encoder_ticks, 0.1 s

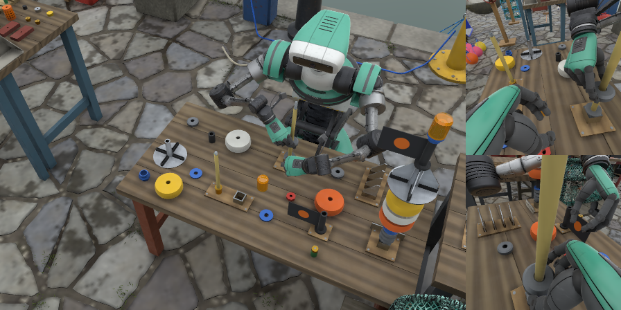R joints 76 42 -40 125 85 -76 32, 465 -6 154, -36 36 -86, 70 71 0, 34, tips 16 14 124, 15 80 125, 6 45 62, -10 43 56, -22 42 51. L joints 104 23 -50 62 106 -102 -27, 610 68 186, -47 -7 -88, -18 98 1, 25, tips 15 -27 125, 24 -67 126, 6 -67 126, -10 -40 66, -22 -39 60. Torso joints 31. Base. Camera 1692 352 1523, -58 -30 -76, -44 90 -2
2913,2529,1598,3475,3014,1179,2414,34,16,14,124,15,80,125,6,45,62,-10,43,56,-22,42,51,3229,2308,1480,2756,3258,889,1742,25,15,-27,125,24,-67,126,6,-67,126,-10,-40,66,-22,-39,60,31,0,0,2048

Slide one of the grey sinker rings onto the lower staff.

2845,2547,1576,3478,2969,1230,2371,19,18,38,120,18,57,120,6,45,62,-10,43,56,-22,42,51,3229,2308,1480,2757,3258,889,1743,25,15,-27,125,24,-66,126,6,-67,126,-10,-40,65,-21,-39,60,31,0,0,2048
